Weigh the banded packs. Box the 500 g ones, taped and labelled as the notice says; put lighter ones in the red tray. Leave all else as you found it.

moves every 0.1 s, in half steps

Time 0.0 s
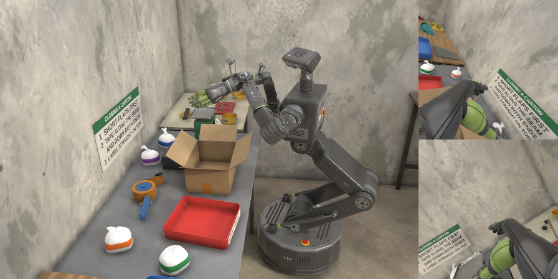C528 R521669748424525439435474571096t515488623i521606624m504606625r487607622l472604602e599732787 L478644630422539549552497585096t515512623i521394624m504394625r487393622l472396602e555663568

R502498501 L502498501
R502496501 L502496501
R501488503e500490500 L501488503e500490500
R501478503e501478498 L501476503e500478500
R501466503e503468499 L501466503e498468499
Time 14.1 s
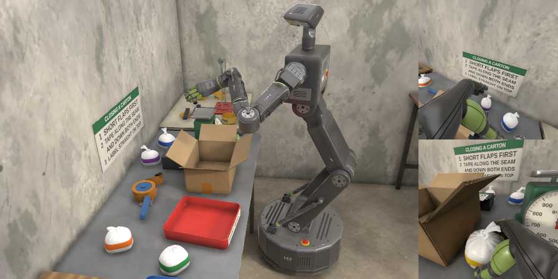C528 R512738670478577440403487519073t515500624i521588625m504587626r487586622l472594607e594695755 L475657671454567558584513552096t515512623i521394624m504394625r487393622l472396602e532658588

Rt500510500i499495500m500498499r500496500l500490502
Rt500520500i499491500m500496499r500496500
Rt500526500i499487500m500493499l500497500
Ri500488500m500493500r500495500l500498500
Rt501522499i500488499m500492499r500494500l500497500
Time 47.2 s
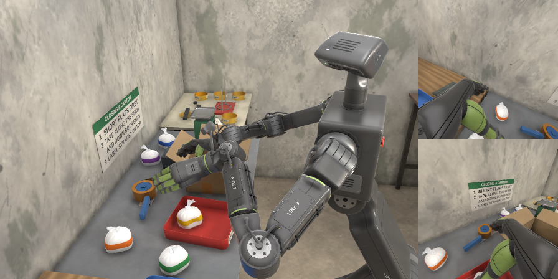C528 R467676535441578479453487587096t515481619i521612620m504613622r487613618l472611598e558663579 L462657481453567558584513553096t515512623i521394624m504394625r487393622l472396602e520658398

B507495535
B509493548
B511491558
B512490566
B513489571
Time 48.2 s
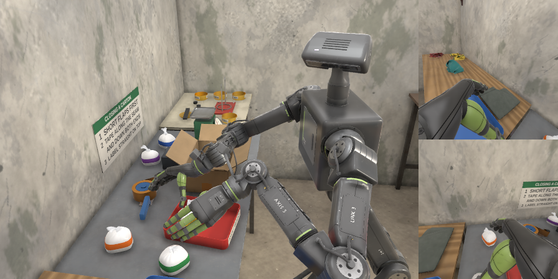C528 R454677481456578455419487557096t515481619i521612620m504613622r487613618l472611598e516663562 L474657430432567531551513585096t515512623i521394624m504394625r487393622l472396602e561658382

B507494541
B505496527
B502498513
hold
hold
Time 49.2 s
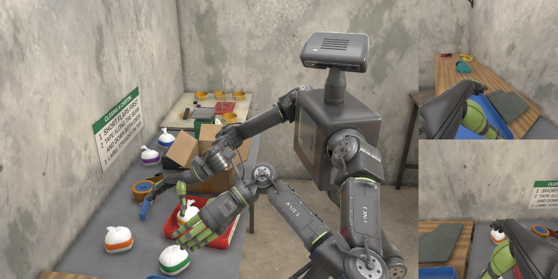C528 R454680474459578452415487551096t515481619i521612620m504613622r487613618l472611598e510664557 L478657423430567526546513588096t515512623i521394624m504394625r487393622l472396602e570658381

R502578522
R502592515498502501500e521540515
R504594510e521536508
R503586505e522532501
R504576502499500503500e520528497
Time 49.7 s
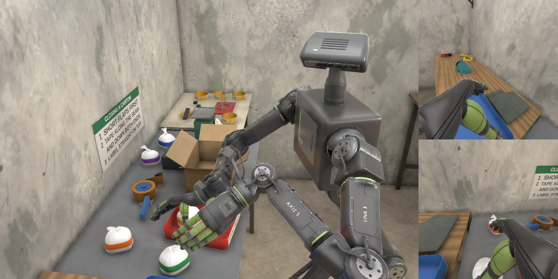C528 R454702476458577452416487552096t515481619i521612620m504613622r487613618l472611597e516674561 L478657423430567526546513588096t515512623i521394624m504394625r487393622l472396602e570658381

R504562502
R502534503
R502510503
hold
hold
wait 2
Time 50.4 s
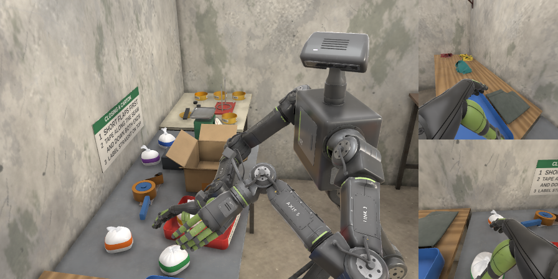C528 R454711476458577452416486552096t515481619i521612620m504613622r487613618l472611598e518677561 L478657423430567526546513588096t515512623i521394624m504394625r487393622l472396602e570658381

R501494502
hold
hold
hold
R504526502
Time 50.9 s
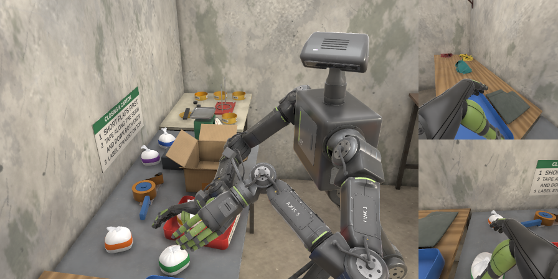C528 R454711476457576452416486552096t515481619i521612620m504613622r487613618l472611597e518677561 L478657423430567526546513588096t515512623i521394624m504394625r487393622l472396602e570658381

R506558501
R506578501e519524486
R504578502e517520482
R502572503e517518482
R502562503
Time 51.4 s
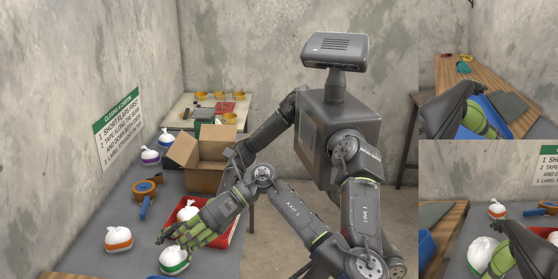C528 R454731476457577452416486552096t515481619i521612620m504613622r487613618l472611597e523683557 L478657423430567526545513588096t515512623i521394624m504394625r487393622l472396602e570658381

R504548502
R504536502
R502518503
hold
hold
hold
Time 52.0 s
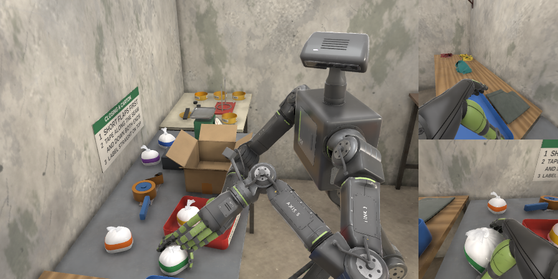C528 R455738476457576452416486553096t515481619i521612620m504613622r487613618l472611597e525685555 L478657423430567526546513588096t515512623i521394624m504394625r487393622l472396602e570658381

Rt500511505i500491505m500489504r500489504l500490507
Ri500490505
Rt500510504i500489504m500489503r500490503l500491506
Rt500507502i500490502m500489501r500488501l501492504
R501498502t500507501i500486501m500488500r500488500l501491504
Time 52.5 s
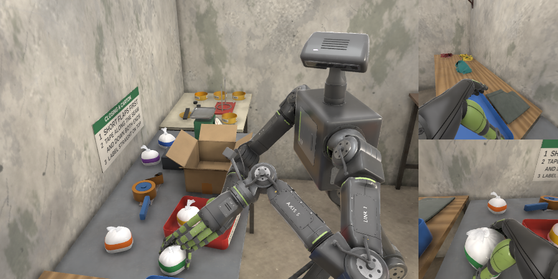C528 R455738476457576452416486553090t515492624i521598625m504597626r487597622l472598606e525685555 L478657423430567526546513588096t515512623i521394624m504394625r487393622l472396602e570658381

Ri500487500m500488500r500488500l501491504
Rt500501500i500488500m500488500r500488500l500492503
Rt500492498i500502500m500488500r500489500l500491502
Rt500507501i500498500m500500499r500498500l500497501
Rt500519503i500493501m500499500
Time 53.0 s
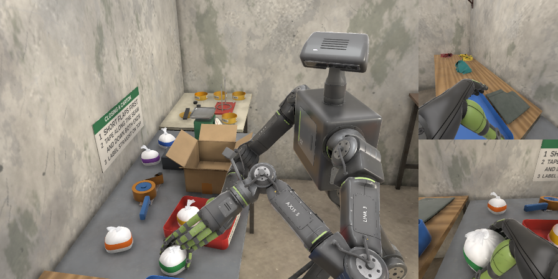C528 R454738476457576452416486553086t515491623i521593625m504590625r487586622l472587610e525685555 L478657423430567526546513588096t515512623i521394624m504394625r487393622l472396602e570658381

Rt500528503i499488500m500497499
Rt500526502i499487501m500494500
hold
Rt500520500i500488500m500493499r500497500l500499500
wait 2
Rt500519500i500489500m500492500r500496500l500498500
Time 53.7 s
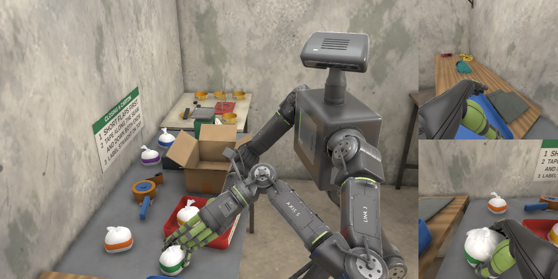C528 R455738476457577452416486553070t515504625i521588626m504589625r487586622l473585610e525685555 L478657423430567526545513588096t515512623i521394624m504394625r487393622l472396602e570658381

Ri500488500
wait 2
Rm500493499
hold
Rt500519499
hold
Rm500493499r500497500l500499499
Rt500519499i500488499m500492499r500496500
Rl500499500
R501486502t500519499i500488499m500491499r500496500l500499500
R501458502t500520499i500488500r500496500l500498500
R499426510r500496500e476478527
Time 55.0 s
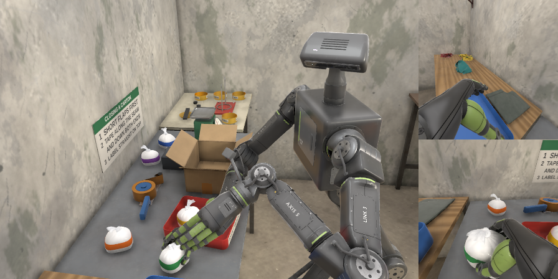C528 R455733476457577452416486553065t514506625i520585625m504587625r487583622l472583609e525685556 L478657423431567526546513588096t515512623i521394624m504394625r487393622l472396602e570658381

R499400529498502501500i500488500r501496500l500498500e469470545
R499398550500506500500i500488499m500492499
R497406568500510500500
R497418582498514501500e490478563
R497424589498516501500t502521499m500492499r500497499e491476565
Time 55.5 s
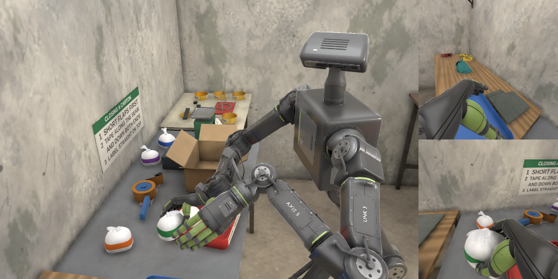C528 R454710493453576455421487560064t514506625i520584625m504586625r488582622l472582609e520678571 L478657423430567526546513588096t515512623i521394624m504394625r487393622l472396602e570658381

R498430591500516500500e496478561
R499432593500518500500r500497500e499478559
R500436594500520500500r500497500e500476557
R499440597500520500500l500498500e504476556
R498444598500520500500i500489499m501492499e507474557
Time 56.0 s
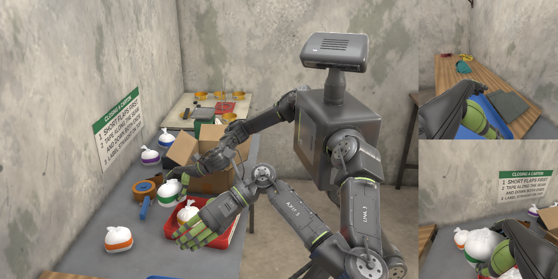C528 R453694518447577464432487572064t515506625i520583625m503586625r487582622l472581609e520673588 L478657423430567526546513588096t515512623i521394624m504394625r487393622l472396602e570658381

R496446599499520503500e510472557
R498452603500520500500e515474559
R497458605500518500500r500496500e522476562
R499466607500518500500t501521498m500492499e528476563
R500472609500516500500e533474564
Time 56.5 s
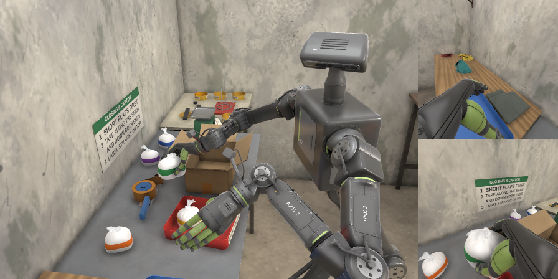C528 R451684543442577473444487582063t515506625i520583625m504585625r487581622l472581609e525666605 L478657423430567526546513588096t515512623i521394624m504394625r487393622l472396602e571658381

R500474609500514500500i501489499e538472564
R499476612500514500500t501521498i501488499m500491499l501498500e542470563
R498476610500512500500r501496499e544466560
R500476609501508502500t501522498i500488499l500497500e550460561
R500478606i500487499
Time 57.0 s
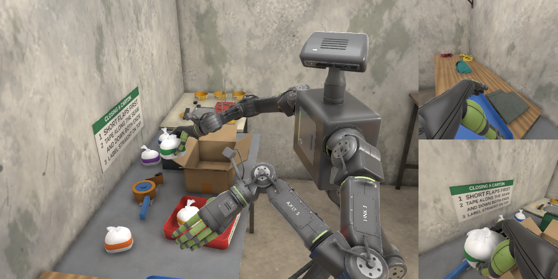C528 R450679576439576480454486588061t515507624i521582625m504584625r488579622l472580609e537657622 L478657424430567526546513588096t515512623i521394624m504394625r487393622l472396602e571658381

R500480602500502500500m501491499r500496500
R501482592
R500486580
R501488558t501522498l501498500
R502492529
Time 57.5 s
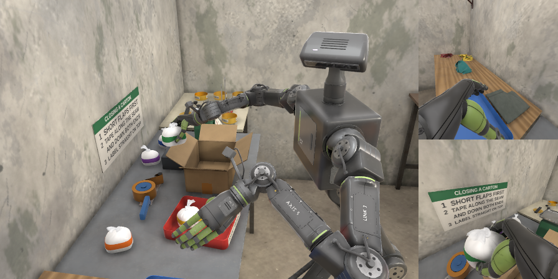C528 R449676597439576480454487588060t515508624i521581625m504583625r487579622l472579609e550648632 L478657424430567526546513588096t515512623i521394624m504394625r487393622l472396602e570658381

hold
Rt501522498r500496500
R502494496i500488499
Rm500492499
hold
R505494497l500497500
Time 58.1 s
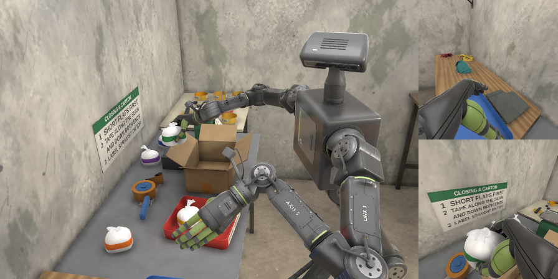C528 R449676597439576480455487588059t515508624i521581626m504583626r487578622l473579609e550648633 L478657424430567526546513588096t515512623i521394624m504394625r487393622l472396602e570658381

R504494495m500492499
hold
hold
hold
Rt501523498 B500499497
B499494485
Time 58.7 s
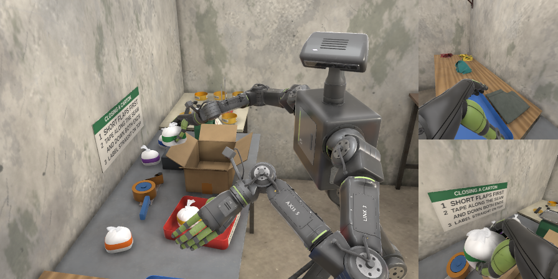C528 R449676597439576480455487588059t515508624i521581626m504582626r487578622l472578609e550648633 L477657424431567526546513588096t515512623i521394624m504394625r487393622l472396602e570658381

B498487468
B498481452
B497477442
B496476439
B497478444
